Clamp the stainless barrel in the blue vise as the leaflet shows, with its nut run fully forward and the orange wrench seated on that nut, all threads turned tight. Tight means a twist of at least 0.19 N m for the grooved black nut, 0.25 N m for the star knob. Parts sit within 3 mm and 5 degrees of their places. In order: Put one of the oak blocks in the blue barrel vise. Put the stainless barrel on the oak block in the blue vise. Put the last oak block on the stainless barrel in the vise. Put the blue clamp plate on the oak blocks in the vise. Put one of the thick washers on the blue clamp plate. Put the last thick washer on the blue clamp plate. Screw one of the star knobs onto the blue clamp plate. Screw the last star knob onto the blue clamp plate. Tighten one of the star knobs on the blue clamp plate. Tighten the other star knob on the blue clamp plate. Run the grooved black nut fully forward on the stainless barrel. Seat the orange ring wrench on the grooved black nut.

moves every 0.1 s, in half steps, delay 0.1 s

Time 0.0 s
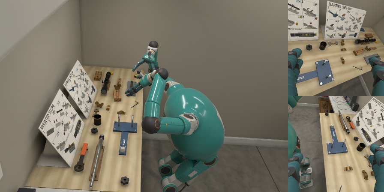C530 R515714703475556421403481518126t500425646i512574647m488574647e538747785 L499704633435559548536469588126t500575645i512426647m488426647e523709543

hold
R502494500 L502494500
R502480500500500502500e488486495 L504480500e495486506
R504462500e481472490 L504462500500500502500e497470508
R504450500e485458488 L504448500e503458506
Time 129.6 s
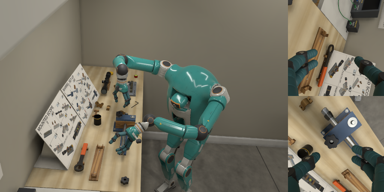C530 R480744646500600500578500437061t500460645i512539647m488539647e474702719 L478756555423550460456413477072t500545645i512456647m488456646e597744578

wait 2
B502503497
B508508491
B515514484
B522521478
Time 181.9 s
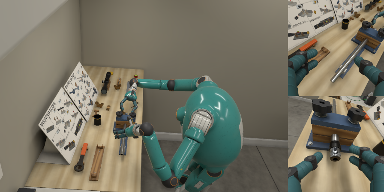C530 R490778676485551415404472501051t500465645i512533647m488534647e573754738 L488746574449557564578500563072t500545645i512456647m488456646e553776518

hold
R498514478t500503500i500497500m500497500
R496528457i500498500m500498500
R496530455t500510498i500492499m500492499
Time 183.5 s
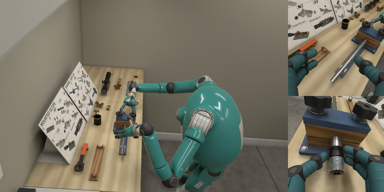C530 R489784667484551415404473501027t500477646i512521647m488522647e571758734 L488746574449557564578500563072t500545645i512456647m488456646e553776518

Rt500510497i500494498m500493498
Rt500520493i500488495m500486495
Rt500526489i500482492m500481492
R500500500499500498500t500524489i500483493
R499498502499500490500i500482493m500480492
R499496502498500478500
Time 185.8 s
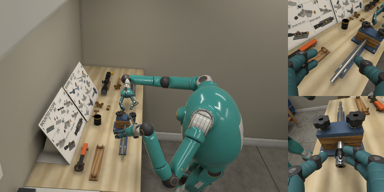C530 R491769673511556418401501488039t500471646i512526647m488529647e559743729 L488746574449557564578500563072t500545645i512456647m488456646e553776518

R529472454508448558500
R525472456508446558500
R520472455509446556500
R515472456509444554500
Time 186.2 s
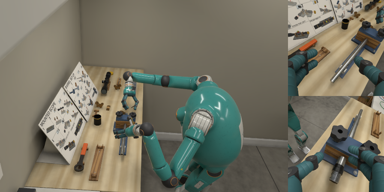C530 R497764663515567427422463450047t500467645i512532646m488532647e558741728 L488746574449557564578500563072t500545645i512456647m488456646e553776518

R507472459508444552500e475470478
R501472460508442552500
R497470461510440551500
R493472462512440549500
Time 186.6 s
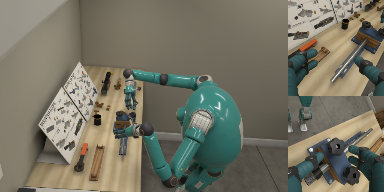C530 R498758655516578440469446422047t500467645i512532646m488532647e552735722 L488746574449557564578500563072t500545645i512456647m488456646e553776518

R488474464511440547500
R482474466511438545500
R476472467512436542500
R470472467514434542500
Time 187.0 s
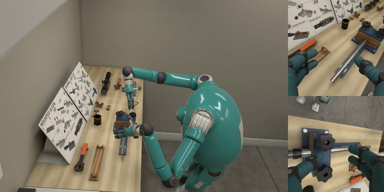C530 R494752648513588454526453416047t500467645i512532646m488532647e545726712 L488746574449557564578500563072t500545645i512456647m488456646e553776518

R464474469515434539500
R461474472517434537500
R454472471519434536500
R451472472521432536500
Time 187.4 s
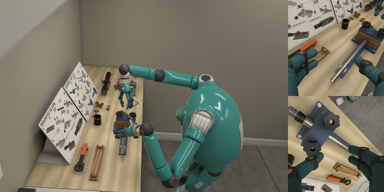C530 R485746642506596471574476437047t500467645i512532646m488532647e540715697 L488746574449557564578500563072t500545645i512456647m488456646e553776518

R445474474522432533500
R443476477521436529500
R465486485513460517500
R488494495506484507500
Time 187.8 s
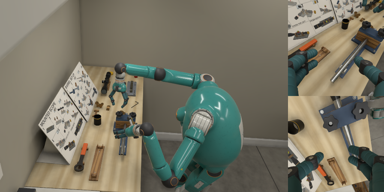C530 R475741637497599486596499472047t500467645i512532646m488532647e540705680 L488746574449557564578500563072t500545645i512456647m488456646e553776518

hold
hold
R500502500 B501501501
B505504505
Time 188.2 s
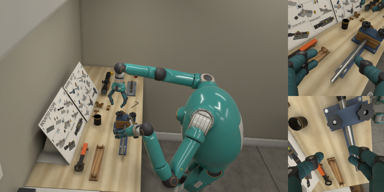C530 R474741638496599487597500474047t500467645i512532646m488532647e539705680 L488746574449557564578500563072t500545645i512456647m488456646e553776518

B513510512
B523518521
B532525529
B538530535
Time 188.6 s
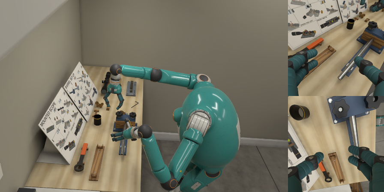C530 R464741625497599486598500479047t500467645i512532646m488532647e526705671 L481746562445557561574500567072t500545645i512456647m488456646e549776510

B541533539
B542535541
B542534540
B540532538
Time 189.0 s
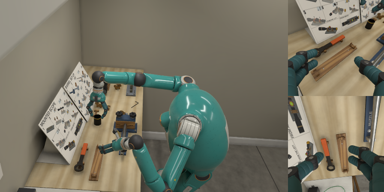C530 R443741597499599486600500491047t500467645i512532646m488532647e499705650 L467746536438557554565500576072t500545645i512456647m488456646e541776493

B535528533
B527522526
B519515518
B509507509
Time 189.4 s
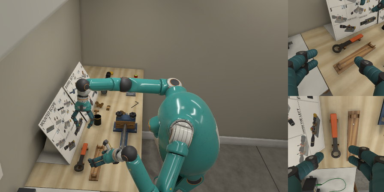C530 R430742575500599486600500500047t500467645i512532646m488532647e483705633 L460747517434557549559500581072t500545645i512456647m488456646e537776480

hold
hold
R502540498 B500500500
R498584492
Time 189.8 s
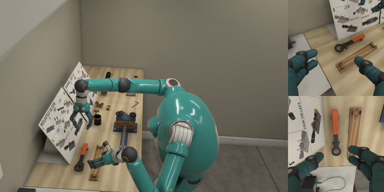C530 R430744575500599486600500500047t500467645i512532646m488532647e481707633 L460746517433557548559500581072t500545645i512456647m488456646e538776480

R496604490
R498598492
R500598492
R500592492
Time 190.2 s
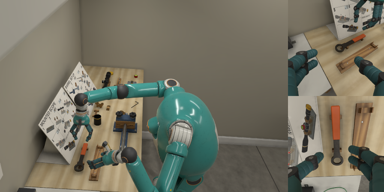C530 R430764573500599486600500500047t500467645i512532646m488532647e480717635 L460746517434557548559500581072t500545645i512456647m488456646e537776480

R500558496
R500520498
hold
hold
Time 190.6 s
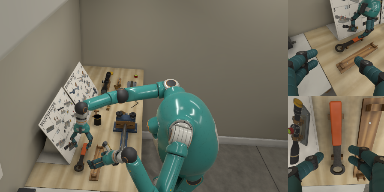C530 R430774572500599486600500500047t500467645i512532646m488532647e480724634 L460746517434557548559500581072t500545645i512456647m488456646e537776480

hold
hold
R502538514502500500500t500502500i500499500m500498499
R504572524504502500500t500508498i500494499m500493498
R502572520t500502500i500499500m500498499e500536522
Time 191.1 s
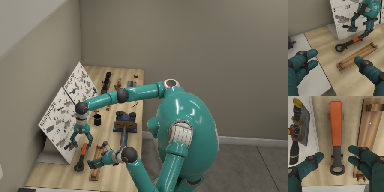C530 R430779574500599487600500500046t500468645i512531646m488531647e480729637 L460746517434557548559500581072t500545645i512456647m488456646e537776480

R500546506t500508498i500493499m500493499
R500524502t500499501i500499501m500500501
Rt500504500i500497500m500498500
Rt500497502i500501501m500502501
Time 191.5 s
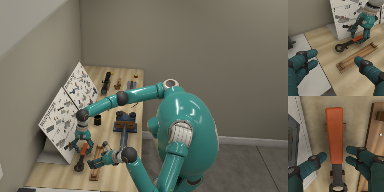C530 R430788576500599488600500500035t500474644i512527646m488526646e480732638 L460746517434557548559500581072t500545645i512456647m488456646e537776480

Ri500501500
Rt500497500
Rt500499500
R502502500500502502500t500506500i500495500m500495500
R502504498t500505500i500495500
R502504498t500505500m500495500
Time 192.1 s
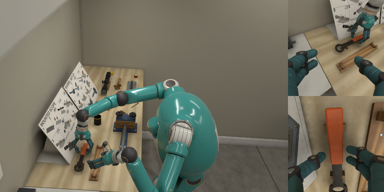C530 R430788576499599488600501499038t500472646i512527646m488527647e480732639 L460746517434557548559500581072t500545645i512456647m488456646e537776480

Rt500506500i500495500m500495500
Ri500495500m500495500
Rt500505500m500495500
Rt500500499i500495500m500495500
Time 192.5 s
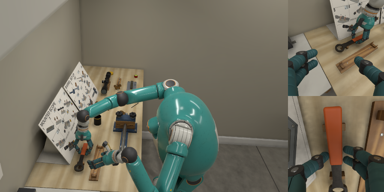C530 R430789575499599488600501499024t500479646i512520647m488520647e480732639 L460746517434557548559500581072t500545645i512456647m488456646e537776480

Rt500506498i500497499m500496499
Rt500515494i500491496m500490496
Rt500524490i500485494m500485494
Rt500524489i500484494m500483493
Ri500483494m500482493
hold
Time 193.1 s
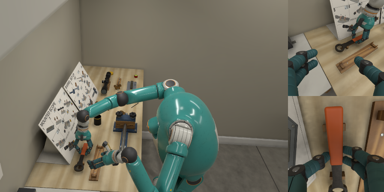C530 R430789575499599488600501499020t500481645i512519646m488519647e480732639 L460746517434557548559500581072t500545645i512456647m488456646e537776480

hold
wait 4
R500492500
R500480500
R500466500
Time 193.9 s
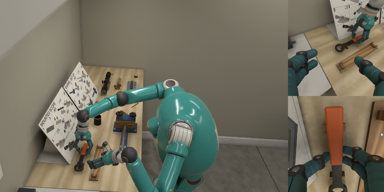C530 R430788575499599488600501499020t500481645i512519646m488519647e480732639 L460746517434557548559500581072t500545645i512456647m488456646e537776480

R500456500
R500460500
hold
R502496500
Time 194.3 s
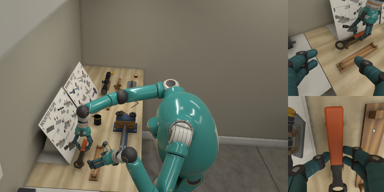C530 R430780575499599488600501499020t500482645i512519646m488519647e480728639 L460746517434557548559500581072t500545645i512456647m488456646e537776480

hold
R500498500
R500486504494514494500
R502464512484540484500
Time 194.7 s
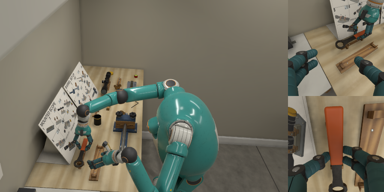C530 R430780575499599488600501499020t500482645i512519646m488519647e480728639 L460746517434557548559500581072t500545645i512456647m488456646e537776480

R504448520478558474500
R504444522478562468500
R504446520480560466500
R506448520482560464500
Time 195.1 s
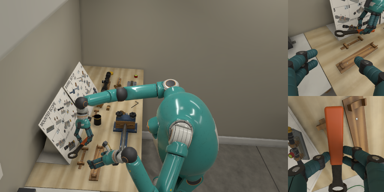C530 R432769579509595470589478459020t500481645i512519646m488519647e478728649 L460746517434557548559500581072t500545645i512456647m488456646e537776480

R506450518482558462500e498498540
R506450520484558460500
R504452520486558456500
R506454520486556454500
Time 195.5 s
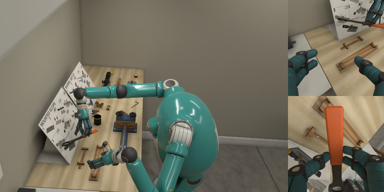C530 R433758582518586452553450431020t500481645i512519646m488519647e478729657 L460746517434557548559500581072t500545645i512456647m488456646e537776480

R506454518488554452500
R506456520488552450500
R506456520488548448500
R506456520489548446500
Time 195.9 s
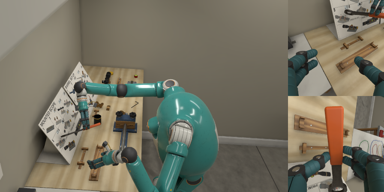C530 R435748586524572435502433426020t500481645i512519646m488518647e479732664 L460746517434557548559500581072t500545645i512456647m488456646e537776480

R506458518491546444500
R506460520491542442500
R508462520491540440500e508514534
R508462520491538438500e510514536
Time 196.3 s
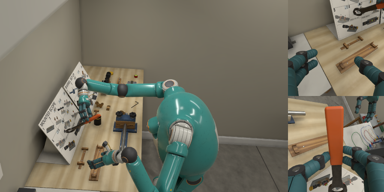C530 R436739590528556422450439439020t500481645i512519646m488518647e481735671 L460746517434557548559500581072t500545645i512456647m488456646e537776480

R508462518491536436500
R506464518491532436500
R506466520493528434500
R508466520493526432500
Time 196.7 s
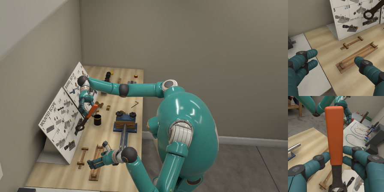C530 R438731593528537411414469460020t500482645i512519646m488519647e483739677 L460746517434557548559500581072t500545645i512456647m488456646e537776480

R508468518493524430500
R508468518493520430500
R506474514493514446500t500522490i500482493m500481492
R504488508496506474500
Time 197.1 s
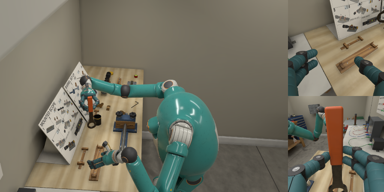C530 R439724597527520406404510475020t500482645i512519646m488519647e486743681 L460746517434557548559500581072t500545645i512456647m488456646e537776480

hold
hold
hold
B499498498
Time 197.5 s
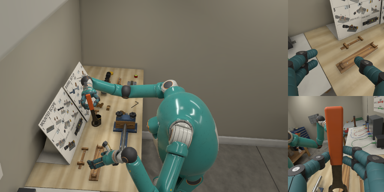C530 R440723598526515405405520477020t500482645i512519646m488519646e487744682 L460746517434557548559500581072t500545645i512456647m488456646e537776480

B497493495
B494487491
B491481488
B489477484
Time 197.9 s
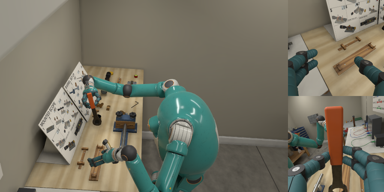C530 R442723606524516404404520479020t500482645i512519646m488519646e491744689 L460746524435557550561500580072t500545645i512456647m488456646e537776486

B487473481
B485470479
B484467477
B483465475
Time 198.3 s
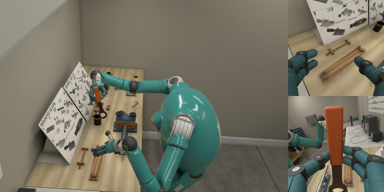C530 R449723626518516403403520485020t500482645i512519646m488519646e503744707 L462746544438557554565500576072t500545645i512456647m488456646e537776501

B482464474
B482464474
B482465475
B483466476
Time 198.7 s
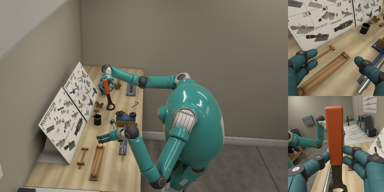C530 R460723652510516402402520493020t500482645i512519646m488519646e521744727 L467746569442557558571500570072t500545645i512456647m488456646e538776519

B484468477
B486471479
B487474482
B490478485
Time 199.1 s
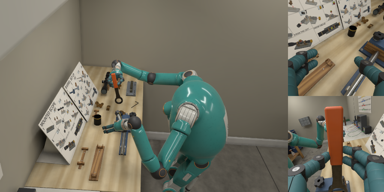C530 R471723672504515401402520499020t500482645i512519646m488519646e536744743 L472746588446557562575500566072t500545645i512456647m488456646e539776534

R499500496502500500500 B492482488
B494488491
Rt500521491 B496493495
hold
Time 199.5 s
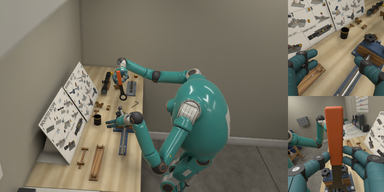C530 R476723680501516401402520502020t500482645i512519646m488518646e543744750 L475746597448557563577500563072t500545645i512456647m488456646e541776541

hold
hold
hold
R501498502
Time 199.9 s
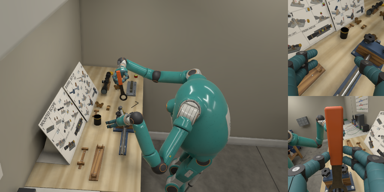C530 R476723680501516401402520502020t500482645i512519646m488518646e543744750 L475746596448557563577500564072t500545645i512456647m488456646e541776541

hold
hold
R499542504
R498582509
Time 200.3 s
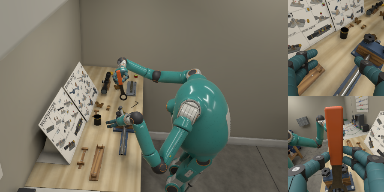C530 R476726680501516401402520502020t500481645i512519646m488518646e543745750 L475746596448557563577500563072t500545645i512456647m488456646e541776541

R497602511
R496596509500502500500
R496596509
R498586507
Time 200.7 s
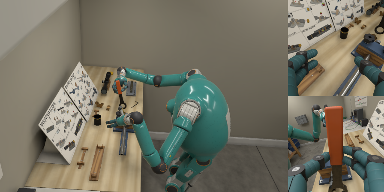C530 R475745682501516401402520503020t500481645i512519646m488518646e546753749 L475746597448557563577500563072t500545645i512456647m488456646e541776541

R499556504
R501522502
R500502500
R500500500
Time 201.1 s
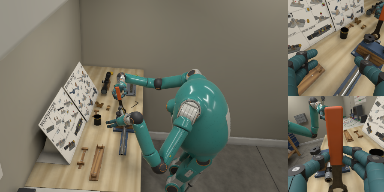C530 R475755683501516401402520503020t500481645i512519646m488518646e548758747 L475746597448557563577500563072t500545645i512456647m488456646e541776541

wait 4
R502498501
hold
hold
R500498500
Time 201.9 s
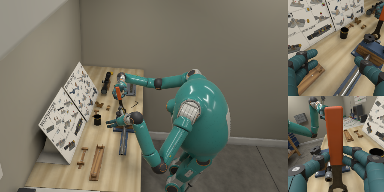C530 R475755683501517401402520503020t500481645i512519646m488518646e548758747 L475746597448557563577500563072t500545645i512456647m488456646e541776541

hold
R502498499
R516498491498502501500
R531498483496502501500e528522517
R534498480494502502500e529522517
R531498483
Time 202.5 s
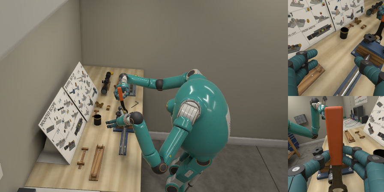C530 R480755680499514401402520504020t500481645i512519646m488518646e553762750 L475746597448557563577500563072t500545645i512456647m488456646e541776541

R520498488
R511498495498500501500
hold
R502500499
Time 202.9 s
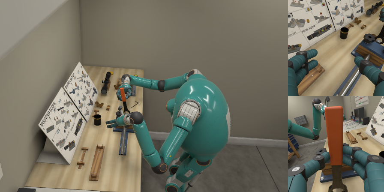C530 R483755679499513401402519504020t500481645i512519646m488518646e556764751 L475746597448557563577500563072t500545645i512456647m488456646e541776541

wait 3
R500500485
R498500471
R499500467502500499500
R499498473502502499500t500521492m500480491
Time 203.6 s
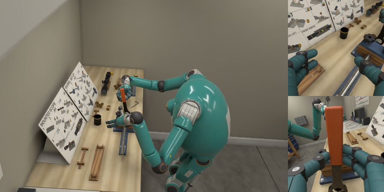C530 R483755676499513401402519503020t500481645i512519646m488518646e555765749 L475746597448557563577500563072t500545645i512456647m488456646e541776541

R500498484
R500500492
hold
R499500498
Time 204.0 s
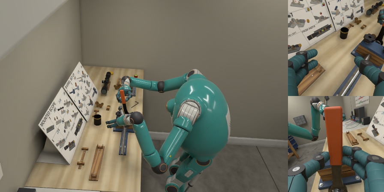C530 R483755671498514401402519504020t500481646i512518646m488518646e554765748 L475746597448557563577500563072t500545645i512456647m488456646e541776541

hold
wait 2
R501498496498494501500
R500498494494488502500
R497498490496490499500
